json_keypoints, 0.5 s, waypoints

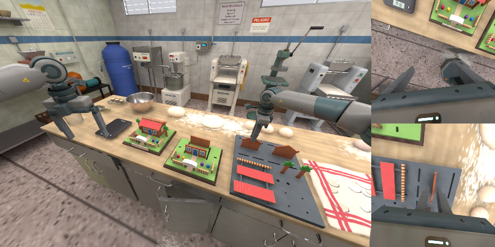R 650 -450 109, 0 0 -100, 89 -45 0, 24. L 575 365 252, 0 0 -100, 0 -100 0, 128. Base. Camera 144 -8 593, 81 -7 -58, -9 -100 0
{"right": {"points": [650.1, -450.3, 228.7, 630.1, -439.9, 108.8, 669.3, -459.8, 108.6]}, "left": {"points": [575.6, 364.6, 372.2, 575.3, 290.8, 252.1, 575.3, 438.8, 252.3]}, "base": [0.0, 0.0, 0.000]}

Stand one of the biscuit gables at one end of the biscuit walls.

{"right": {"points": [650.0, -450.5, 218.5, 641.0, -445.5, 98.6, 658.8, -454.6, 98.5]}, "left": {"points": [575.3, 364.6, 372.3, 575.1, 290.7, 252.3, 575.1, 438.7, 252.4]}, "base": [-0.1, 0.0, 0.000]}
